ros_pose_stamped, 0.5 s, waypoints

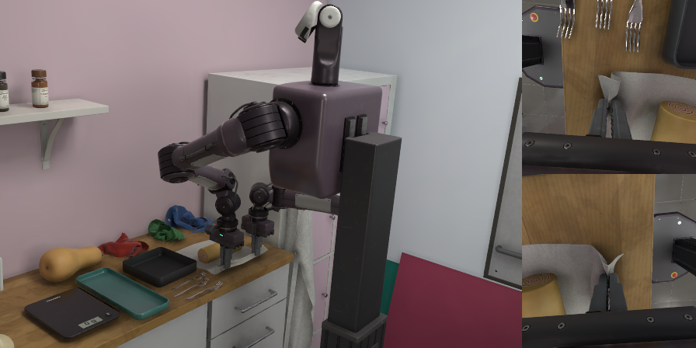R 381 -165 908, 0 1 -100, -100 1 0, 2. L 384 -15 908, 0 -1 -100, 100 0 0, 6. Base. Camera -764 1255 1708, 60 -75 -27, -77 -64 6
right_pose: {position: {x: 0.3812, y: -0.1652, z: 0.9078}, orientation: {x: -0.705, y: 0.709, z: 0.003, w: 0.002}}
right_gripper: {position: 0.0019}
left_pose: {position: {x: 0.3843, y: -0.0153, z: 0.9081}, orientation: {x: 0.708, y: 0.706, z: -0.002, w: 0.002}}
left_gripper: {position: 0.0058}
base: {forward: 0.0000, left: 0.0000, turn_left: 0.000}

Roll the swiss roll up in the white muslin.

right_pose: {position: {x: 0.4013, y: -0.1646, z: 0.9454}, orientation: {x: -0.704, y: 0.710, z: 0.000, w: -0.001}}
right_gripper: {position: 0.0030}
left_pose: {position: {x: 0.4030, y: -0.0143, z: 0.9459}, orientation: {x: 0.708, y: 0.706, z: 0.002, w: 0.002}}
left_gripper: {position: 0.0051}
base: {forward: 0.0002, left: -0.0002, turn_left: -0.001}
